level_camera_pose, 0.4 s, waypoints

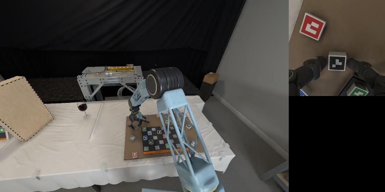R -78 803 642, 0 100 -1, 86 0 51, 37, tips 0 -31 176, 30 124 157, 0 29 178, -30 125 157. Base. Head 5 35. Camera 1583, 0 58 82, 100 0 0
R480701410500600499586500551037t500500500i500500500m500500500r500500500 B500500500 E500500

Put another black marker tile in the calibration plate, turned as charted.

R480701411500600500586500551016t500506500i500499501m500492499r500499500
